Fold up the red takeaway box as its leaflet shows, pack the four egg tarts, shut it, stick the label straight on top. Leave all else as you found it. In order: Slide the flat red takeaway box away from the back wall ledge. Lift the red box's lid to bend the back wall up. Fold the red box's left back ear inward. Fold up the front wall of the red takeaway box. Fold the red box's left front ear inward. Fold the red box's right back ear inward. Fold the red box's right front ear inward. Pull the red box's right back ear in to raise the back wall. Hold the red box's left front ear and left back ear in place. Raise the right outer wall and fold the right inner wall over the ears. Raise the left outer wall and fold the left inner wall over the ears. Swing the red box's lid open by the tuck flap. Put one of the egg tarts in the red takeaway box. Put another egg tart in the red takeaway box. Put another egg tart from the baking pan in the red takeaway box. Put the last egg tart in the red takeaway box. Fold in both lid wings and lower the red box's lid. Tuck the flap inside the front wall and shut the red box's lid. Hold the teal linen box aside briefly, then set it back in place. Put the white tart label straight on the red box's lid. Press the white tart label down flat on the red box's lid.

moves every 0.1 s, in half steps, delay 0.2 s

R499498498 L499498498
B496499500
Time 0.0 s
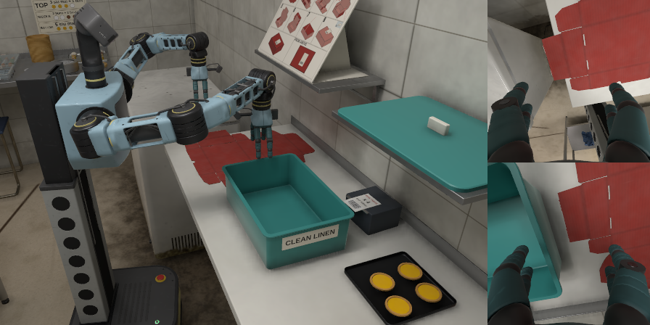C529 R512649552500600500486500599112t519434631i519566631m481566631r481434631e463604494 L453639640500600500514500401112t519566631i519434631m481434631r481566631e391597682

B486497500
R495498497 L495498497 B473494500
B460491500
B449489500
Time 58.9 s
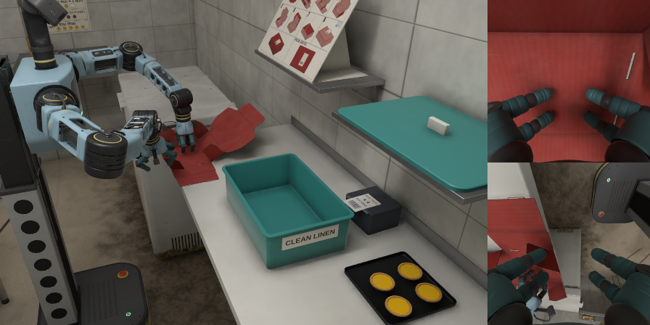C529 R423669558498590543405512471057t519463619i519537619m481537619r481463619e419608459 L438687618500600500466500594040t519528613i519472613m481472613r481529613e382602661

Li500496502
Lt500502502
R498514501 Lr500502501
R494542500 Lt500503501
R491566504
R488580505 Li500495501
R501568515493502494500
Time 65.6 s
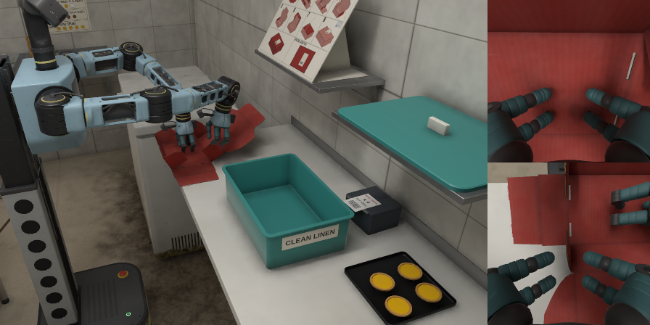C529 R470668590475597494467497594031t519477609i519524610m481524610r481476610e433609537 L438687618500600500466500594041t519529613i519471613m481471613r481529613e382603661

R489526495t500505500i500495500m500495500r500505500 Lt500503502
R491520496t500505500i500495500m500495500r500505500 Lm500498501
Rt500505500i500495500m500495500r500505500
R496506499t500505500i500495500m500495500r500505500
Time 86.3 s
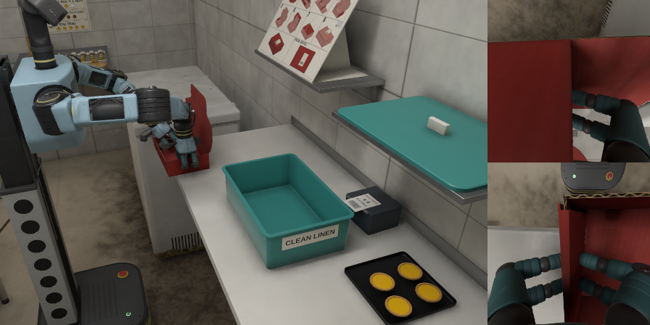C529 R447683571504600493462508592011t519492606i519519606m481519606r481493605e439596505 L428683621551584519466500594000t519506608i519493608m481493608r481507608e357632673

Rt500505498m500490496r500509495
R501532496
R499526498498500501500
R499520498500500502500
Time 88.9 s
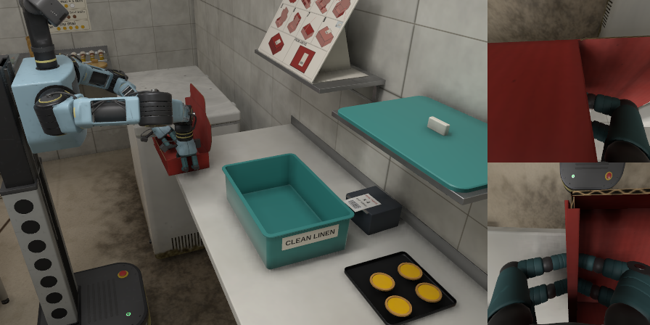C529 R447685571503600494462507592003t519496605i519514604m481514604r481497604e439598505 L428683621551584519466500594000t519506608i519493608m481493608r481507608e357632673

Rr500505497
R498498500i500496498m500496498r500504498 Lt500497498i500505497m500506496r500495496
R496494499498498500500t500501499i500499499m500499499r500501499 Lt500499499i500502499m500502499r500498499
R496492501496498499500t500499500i500501500m500501500r500499500 L498498500t500501500i500499500m500499500r500501500
R496492501t500497500i500503500m500503500r500497500 L498496500t500503500i500497500m500497500r500503500
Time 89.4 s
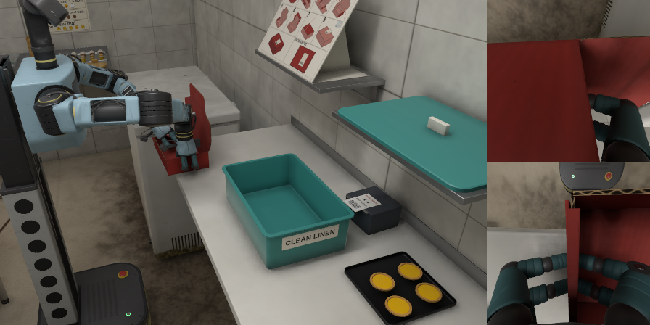C529 R447685571503600494462507592003t519495605i519514605m481514605r481496604e439598505 L428683621551584519466500594000t519507608i519493608m481493608r481507608e357632673

R496496501t500495500i500505500m500505500r500495500 L498492500500500500500t500505500i500495500m500495500r500505500
R496498501498500500500t500482504i500517511m500517511r500479505 L500478502493498511500t500515500i500482500m500482500r500517500
Rt500480507i500518513m500517513r500477508 L499462506486498523500t500520504i500480504m500480504r500520504
R498500501t500484506i500512509m500510507r500483507 L498440510478498538500t500515504i500485504m500485504r500515504
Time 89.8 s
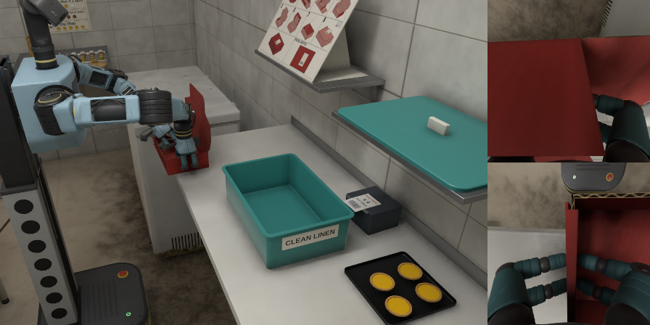C529 R446684571503600492461508592017t519488606i519521607m481521607r481489605e439598506 L428682621550585518466500594011t519514608i519487608m481486609r481514609e357632674

Ri500501499m500501499 L493426513471498549500
R498500501i500497497m500498497r500497502 L476424521461500548500t500502502i500497502
R498500501 L455432532453502542500t500501501
Rt500499501 L424448549444506527500
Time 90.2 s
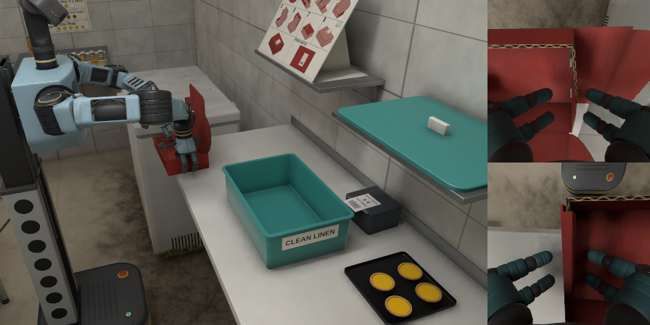C529 R446684572503600492462509592041t519472612i519530614m481529613r481472612e439598506 L427673623530595507463505593040t519528612i519472612m481472613r481528612e358626675

R495498503 L398464563438506516500
L384480570438506507500
R495496503 L384496568444504502500
L405526561459502500500
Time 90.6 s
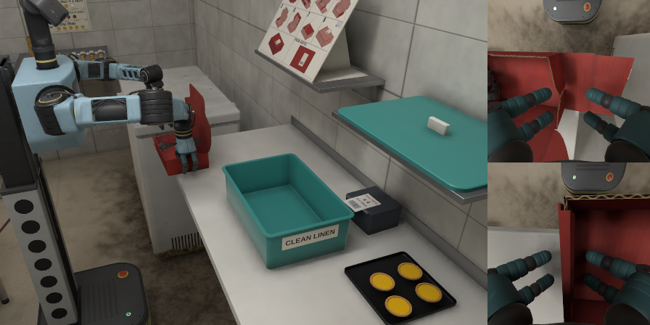C529 R446684572503600492461509592042t519471613i519529613m481528613r481472613e439598507 L413667631518595476465529589041t519529613i519471613m481472613r481528613e338620684

R500496500 L430554551
R500496500 L453568540
R500494500 L468564531496500501500
L479546519
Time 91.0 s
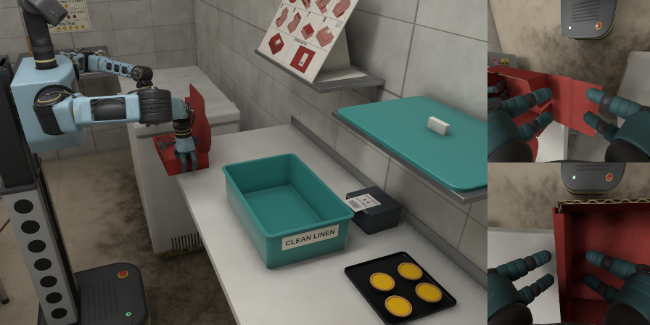C529 R445684572503600492462509592042t519471613i519529613m481528613r481472613e439598507 L400673639518589459466545582041t519529613i519471613m481472613r481528613e318611685

hold
hold
hold
hold
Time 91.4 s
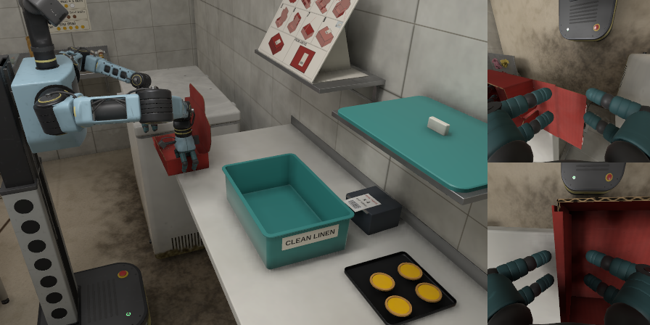C529 R445683573503600492462509592042t519471613i519529613m481528613r481472613e439597507 L398678642518589458466546582041t519529613i519471613m481472613r481528613e316611685

hold
hold
hold
R499500496 L499498496
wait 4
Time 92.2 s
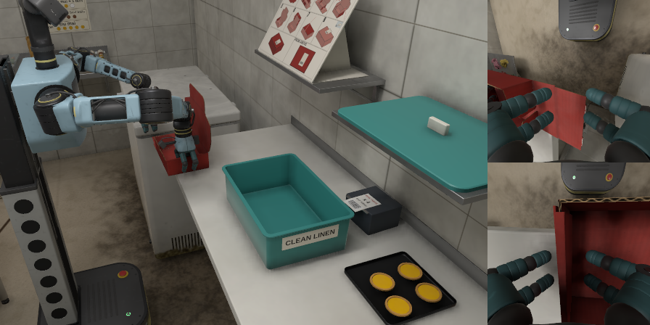C529 R446683572503600492462509592042t519471613i519529613m481528613r481472613e439597507 L398678642518589458465545582041t519529613i519471613m481472613r481528613e316611685

R497508503 L492526498
R494518507e501506515 L488552497
R494522507e500506516 L489566495
R497520505 L497558489
R498514501 L508534467
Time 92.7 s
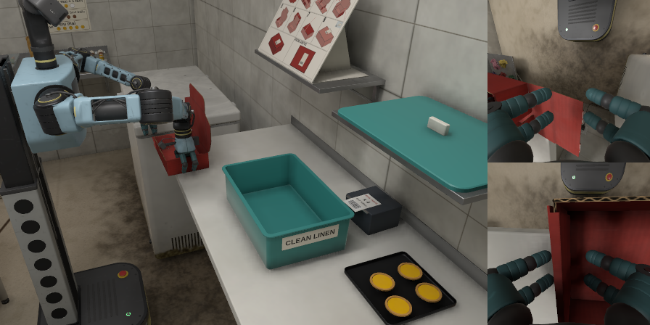C529 R445685573503600492462509592042t519471613i519529613m481528613r481472613e439598508 L397684642517589458465546582041t519529613i519471613m481472613r481528613e317612685

R498510500 L518504445e531526499
Rm500502501 L520458445
Ri500502502m500502502 L516418459
R501508496i500503502 L513392464
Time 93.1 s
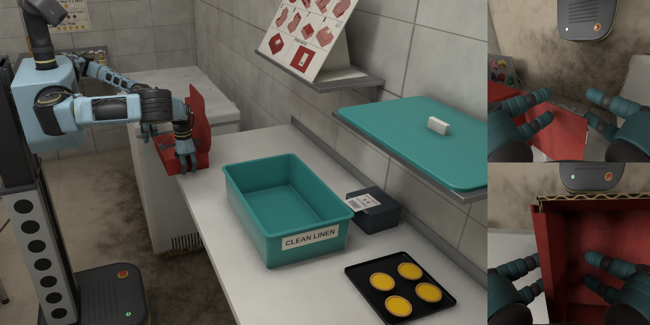C529 R445687574503600492462508592039t519471613i519527611m481527611r481472613e439598509 L398687636517589458465545582041t519529613i519471613m481472613r481528613e320616685

Ri500504503m500503503 L515384458
Rm500504503 L521390441
Ri500505503 L529400425
Rm500505504 L535416408
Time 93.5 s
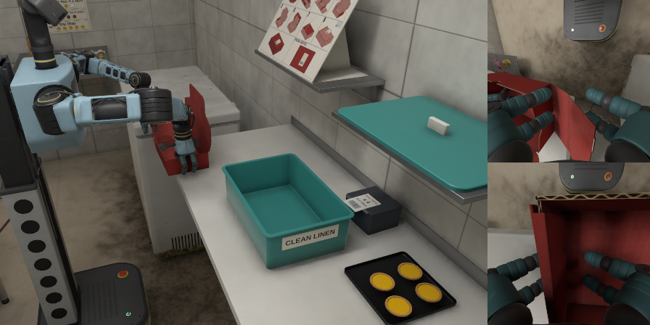C529 R445687574503600493461508592039t519471613i519527611m481527611r481472613e439598509 L401670629518589459465545582041t519529613i519471613m481472613r481529613e323614685

Ri500505504 L539432401
Ri500506504m500506504 L538454406
L531472423
Ri500507504m500507504 L522486446
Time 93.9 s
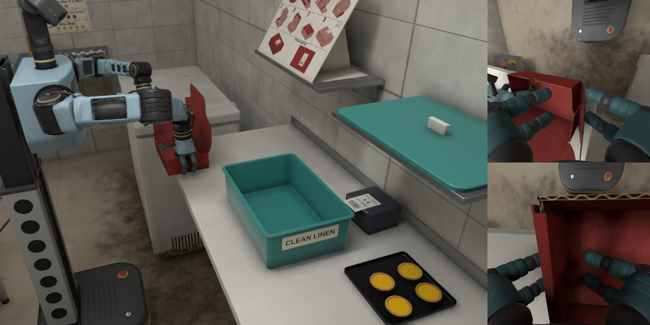C529 R445686574503600493461508592039t519471613i519526612m481526612r481472613e439598509 L407658616518589459465545582041t519529613i519471613m481472613r481529613e337620684

Ri500507504m500507504 L511496474
Ri500507504 L493502511
Ri500507504 L480508547499502498500
Rm500507504 L471518585489502495500
